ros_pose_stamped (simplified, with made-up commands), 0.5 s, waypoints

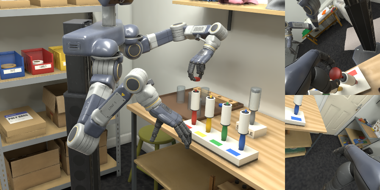R 363 -436 216, 0 0 -100, 100 0 0, 96, tips 15 -12 123, 21 106 124, 4 106 125, -13 107 122, -28 104 102. L 427 94 285, 0 0 -100, 67 74 0, 30, tips 15 -22 124, 24 -67 126, 6 -67 125, -10 -43 56, -22 -42 51. Base. Camera 454 -1413 731, -18 92 -34, 98 19 1
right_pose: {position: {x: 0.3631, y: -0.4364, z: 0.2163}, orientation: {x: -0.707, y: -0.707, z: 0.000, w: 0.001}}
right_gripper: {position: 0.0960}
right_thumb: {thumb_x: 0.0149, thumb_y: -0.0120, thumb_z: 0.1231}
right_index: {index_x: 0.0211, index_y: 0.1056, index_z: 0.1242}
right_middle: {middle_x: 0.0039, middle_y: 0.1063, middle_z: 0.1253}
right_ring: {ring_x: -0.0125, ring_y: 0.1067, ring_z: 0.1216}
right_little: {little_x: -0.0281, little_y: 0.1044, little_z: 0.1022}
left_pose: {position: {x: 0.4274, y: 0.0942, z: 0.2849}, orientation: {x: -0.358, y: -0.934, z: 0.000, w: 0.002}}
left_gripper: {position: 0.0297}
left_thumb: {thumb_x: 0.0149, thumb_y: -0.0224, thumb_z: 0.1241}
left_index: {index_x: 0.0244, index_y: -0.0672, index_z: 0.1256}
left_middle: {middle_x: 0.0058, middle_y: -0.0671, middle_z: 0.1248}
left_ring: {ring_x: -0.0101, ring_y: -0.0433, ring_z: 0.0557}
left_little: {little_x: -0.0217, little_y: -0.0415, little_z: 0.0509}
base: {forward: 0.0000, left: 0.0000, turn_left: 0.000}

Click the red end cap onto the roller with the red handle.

right_pose: {position: {x: 0.3627, y: -0.4349, z: 0.2168}, orientation: {x: -0.707, y: -0.707, z: 0.000, w: 0.001}}
left_pose: {position: {x: 0.4299, y: 0.0881, z: 0.2739}, orientation: {x: -0.358, y: -0.934, z: 0.001, w: 0.000}}
left_gripper: {position: 0.0156}
left_thumb: {thumb_x: 0.0169, thumb_y: -0.0415, thumb_z: 0.1191}
left_index: {index_x: 0.0215, index_y: -0.0550, index_z: 0.1225}
left_middle: {middle_x: 0.0058, middle_y: -0.0602, middle_z: 0.1228}
left_ring: {ring_x: -0.0102, ring_y: -0.0437, ring_z: 0.0555}
left_little: {little_x: -0.0210, little_y: -0.0407, little_z: 0.0516}
base: {forward: -0.0002, left: 0.0001, turn_left: 0.000}
